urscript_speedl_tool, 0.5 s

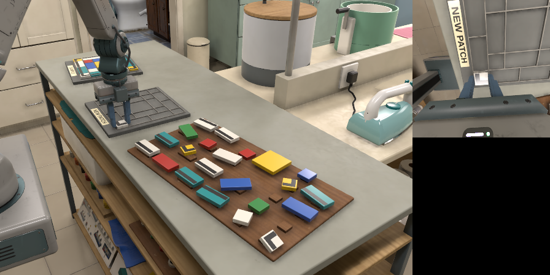R -245 530 1000, 0 100 0, 86 0 50, 31. Base. Camera 561, 0 51 86, 100 0 0

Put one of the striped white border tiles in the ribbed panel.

speedl(in_tool([-0.001, 0.000, -0.012, 0.00, -0.02, 0.00]), a=5)
rq_move(154)
set_base([0.000, 0.000, 0.000])
